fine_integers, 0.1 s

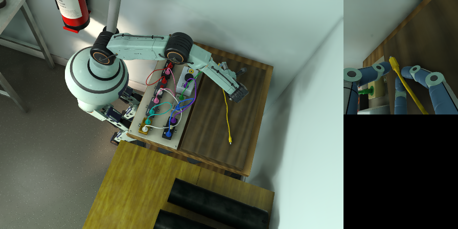R 508 181 850, -37 74 -56, 26 -49 -83, 15, tips 0 -27 146, 8 5 146, -8 5 146. Base. Camera 440 -784 2196, -7 43 -90, 95 31 8
50775,18143,84962,-21100,-5166,2592,1473,0,-2660,14640,828,508,14628,-842,497,14639,0,0,0

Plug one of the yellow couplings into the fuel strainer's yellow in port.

50776,18143,85161,-21098,-5174,2573,1180,0,-2160,14640,835,513,14630,-865,474,14661,-9,-12,-3
